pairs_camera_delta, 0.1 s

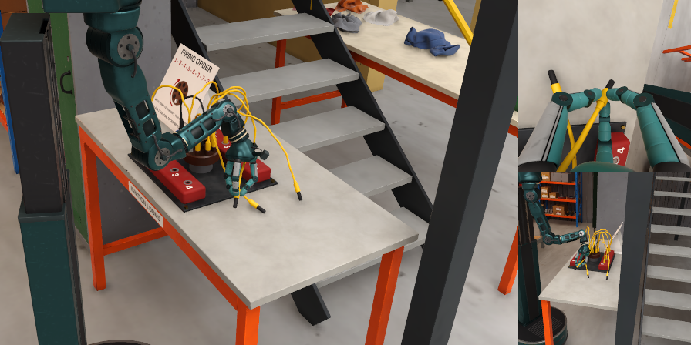R -65 57 1901, -11 99 6, -94 -8 -34, 10, tips 0 -14 151, 10 6 151, -12 7 151. Base. Camera 1952, 6 -87 -50

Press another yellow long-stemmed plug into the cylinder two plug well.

position x=-38 y=-21 z=-18 rotation rx=+3.4 ry=+2.9 rz=-0.7 grip=+8 thumb thumb_x=+0 thumb_y=+25 thumb_z=-16 index index_x=-28 index_y=-16 index_z=-23 middle middle_x=+30 middle_y=-18 middle_z=-24 | base forward=+0 left=+0 turn_left=+0.0
